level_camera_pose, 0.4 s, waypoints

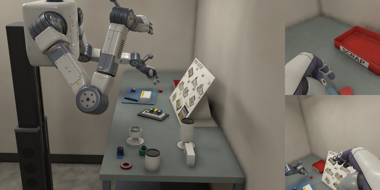R -29 207 1363, -19 63 75, 84 -28 45, 96, tips 15 -12 123, 21 106 124, 4 106 125, -13 107 122, -28 104 102. L 105 631 1990, 46 87 -21, -42 0 -91, 22, tips 15 -21 124, 15 -72 125, 7 -44 75, -10 -41 66, -21 -40 60. Base. Camera 700, 1 34 94, 100 -2 0
R493552591481563575584472545096t500500500i500500500m500500500r500500500l500500500 L526658747546587479458500409022t500500500i500500500m500500500r500500500l500500500 B500500500

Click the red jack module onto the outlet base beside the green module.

L530667746545587479458500409022m500500499 B500499500
